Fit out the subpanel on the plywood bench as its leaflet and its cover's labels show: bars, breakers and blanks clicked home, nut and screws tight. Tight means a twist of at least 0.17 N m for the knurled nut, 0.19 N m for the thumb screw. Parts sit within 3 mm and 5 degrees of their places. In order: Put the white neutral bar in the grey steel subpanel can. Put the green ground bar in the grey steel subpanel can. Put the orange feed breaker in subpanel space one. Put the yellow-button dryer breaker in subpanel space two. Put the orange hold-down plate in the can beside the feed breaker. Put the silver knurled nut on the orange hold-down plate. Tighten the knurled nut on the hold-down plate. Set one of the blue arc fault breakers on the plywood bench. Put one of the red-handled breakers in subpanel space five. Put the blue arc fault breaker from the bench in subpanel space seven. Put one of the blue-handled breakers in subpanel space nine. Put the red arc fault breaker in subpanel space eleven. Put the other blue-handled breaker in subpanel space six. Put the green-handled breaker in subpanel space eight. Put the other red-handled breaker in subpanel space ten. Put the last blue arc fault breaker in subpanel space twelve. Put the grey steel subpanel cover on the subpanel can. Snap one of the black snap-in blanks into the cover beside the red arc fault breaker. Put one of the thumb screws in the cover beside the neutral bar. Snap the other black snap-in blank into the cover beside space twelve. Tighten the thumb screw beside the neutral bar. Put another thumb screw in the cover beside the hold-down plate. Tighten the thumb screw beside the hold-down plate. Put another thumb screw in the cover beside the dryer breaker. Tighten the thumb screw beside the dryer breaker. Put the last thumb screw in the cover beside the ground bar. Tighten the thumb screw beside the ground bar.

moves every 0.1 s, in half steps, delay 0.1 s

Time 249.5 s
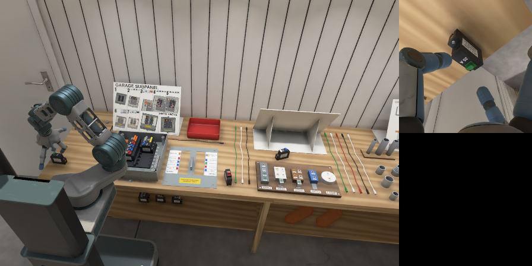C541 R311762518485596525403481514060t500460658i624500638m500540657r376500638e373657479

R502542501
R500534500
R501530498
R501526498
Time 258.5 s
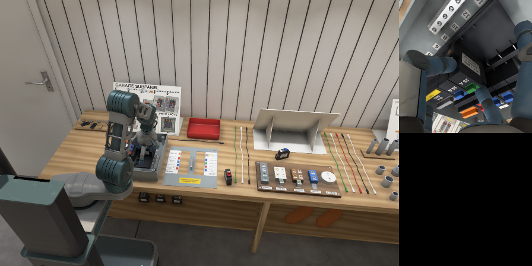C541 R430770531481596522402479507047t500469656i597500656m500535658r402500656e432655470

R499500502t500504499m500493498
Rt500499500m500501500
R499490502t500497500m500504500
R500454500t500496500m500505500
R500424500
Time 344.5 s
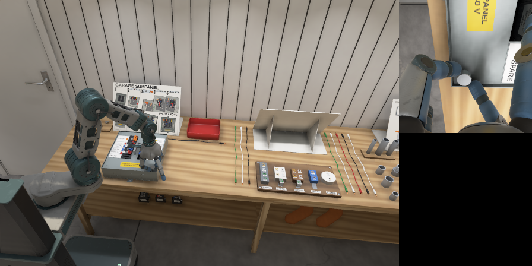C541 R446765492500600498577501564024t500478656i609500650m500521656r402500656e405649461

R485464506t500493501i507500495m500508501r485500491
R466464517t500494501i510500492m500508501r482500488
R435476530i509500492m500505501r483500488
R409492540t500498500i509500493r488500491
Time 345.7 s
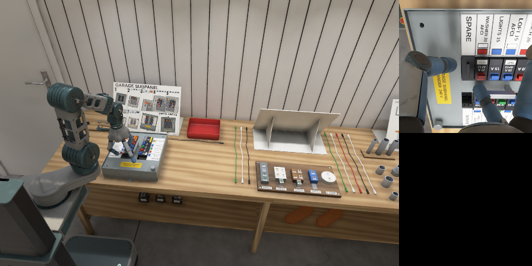C541 R400758517501600499577500563042t500470657i624500638m500530657r376500638e380645469

R422500581503504502500e484504559
R422500581e481506559
R425500578503502502500
R424500580502504501500
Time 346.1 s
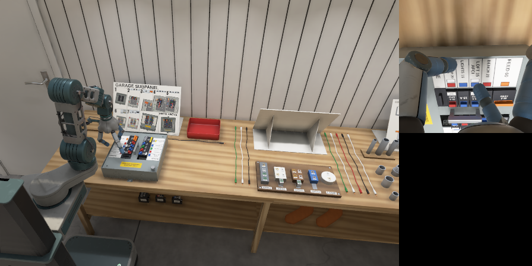C541 R383758534500600500579500561042t500470657i624500638m500531657r376500638e375646482

R424500580502504501500
R424500580503502502500
R422500581503502502500
R422500581
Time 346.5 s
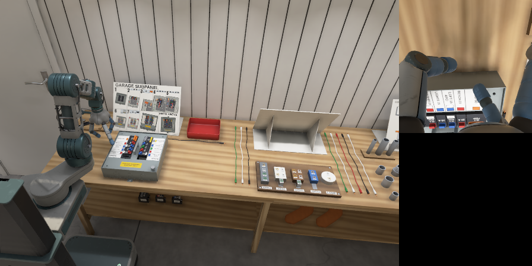C541 R367758552499600501581500559042t500470657i624500638m500531657r376500638e367649496

R424500580503504500500
R424500580504504501500
R424500580
R424500580503502502500
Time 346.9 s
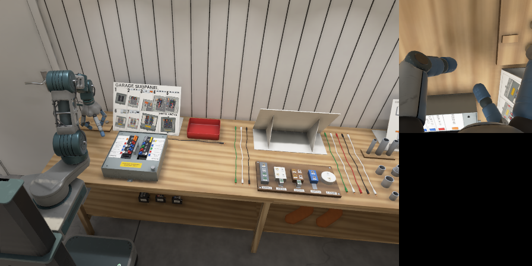C541 R350758569499600502582500557042t500470657i624500638m500531657r376500638e357654510

R424500580504504501500
R424500580504504501500
R424500580
R428504578502502501500
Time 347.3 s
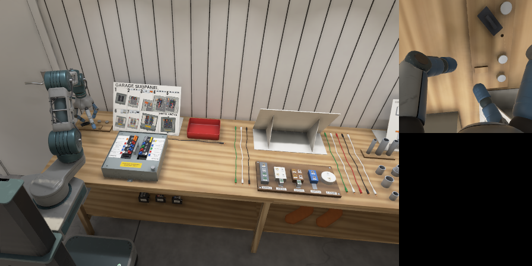C541 R334758586498600503583500555042t500470657i624500638m500531657r376500638e346663522

R442516564504504501500
R458530543
R480546522
R494556508
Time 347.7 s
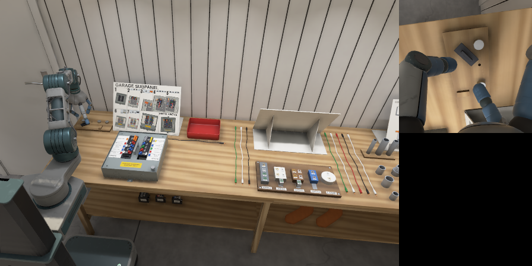C541 R322762598498600504584500554042t500470657i624500638m500531657r376500638e339672531

R502538501
hold
hold
hold
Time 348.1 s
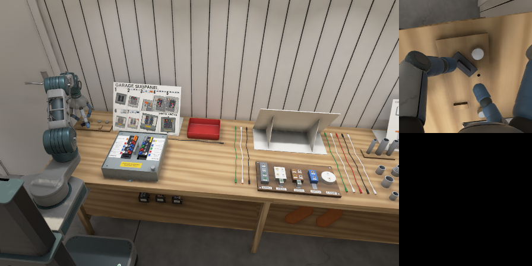C541 R322769599498600505584500554042t500470657i624500638m500531657r376500638e339674532

hold
R500500500
hold
R501500498
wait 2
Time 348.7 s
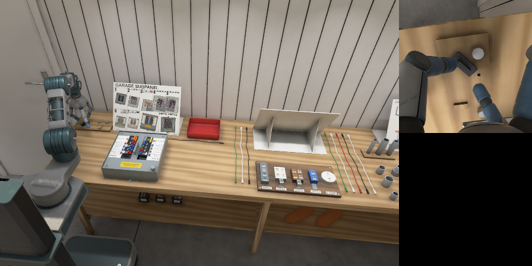C541 R322769599497600505584499554042t500470657i624500638m500531657r376500638e339674532

hold
R499516502497508500500
R498532503497516500500
R498538503500512500500
R497530500
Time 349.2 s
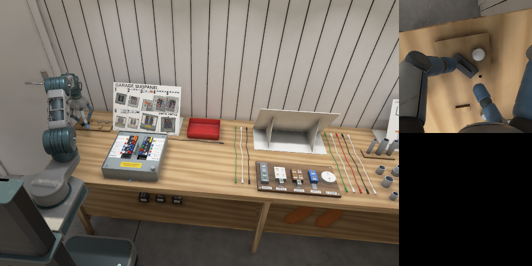C541 R322773599498600504588500548042t500470657i624500638m500531657r376500638e338677534

R498526499500502500500
R499524502
R500516500
R501504498
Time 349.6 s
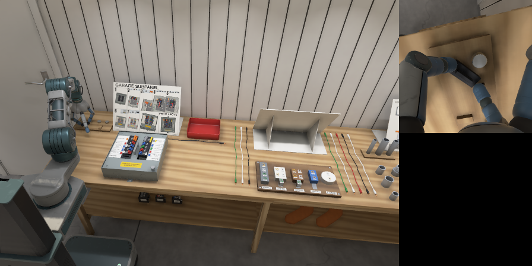C541 R321779599498600504589500546042t500470657i624500638m500531657r376500638e337679535

hold
Rt500505500m500495500
Rt500501500m500498500
Rt500503499i497500502m500494498r503500502
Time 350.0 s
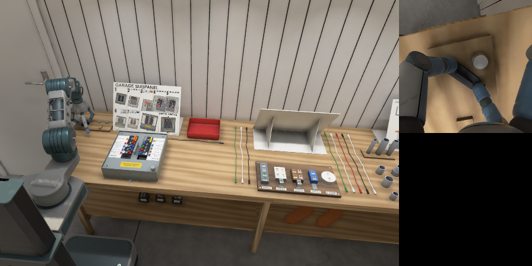C541 R322779599498600504589500546038t500472657i624500638m500529657r376500638e337679535

Rt500503499i495500504m500494498r505500504
Ri494500506r507500506
Ri493500505r507500505
Ri493500505r507500505
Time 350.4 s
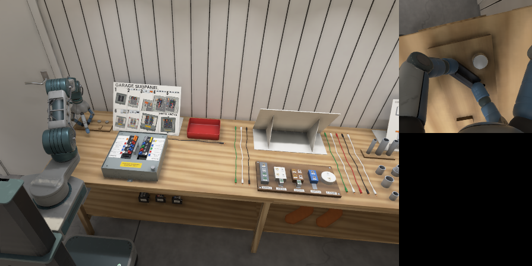C541 R322779599498600504589500546036t500472657i618500643m500527657r383500644e337679535

Ri494500504r507500505
Ri495500504
R500496500
R500488500i497500502r502500502
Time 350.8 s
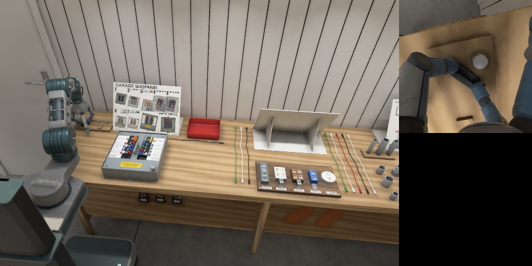C541 R322778599498600504589500546036t500472657i611500648m500527657r389500648e337679535

R500476500
R500464500
R500450500
R500444500r499500499
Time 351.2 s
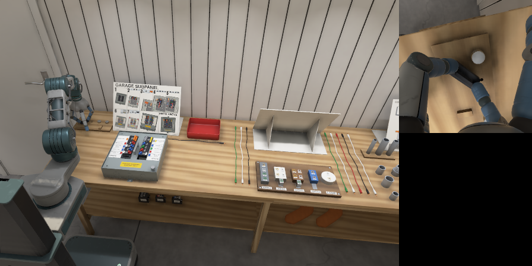C541 R322771599498600504589500546036t500472657i609500649m500527657r390500649e338675533

R500462500
hold
Rr501500500
hold
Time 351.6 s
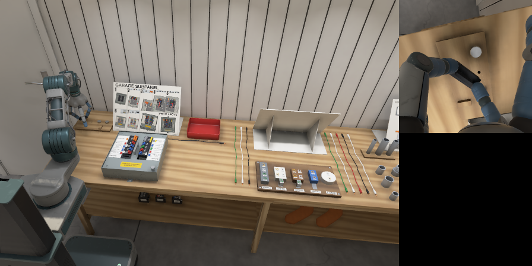C541 R321766599498600504589500546036t500472657i609500649m500527657r389500649e338673532

R501492498
R504458498e510486487
R511424493e519472477
R533430475500504500500
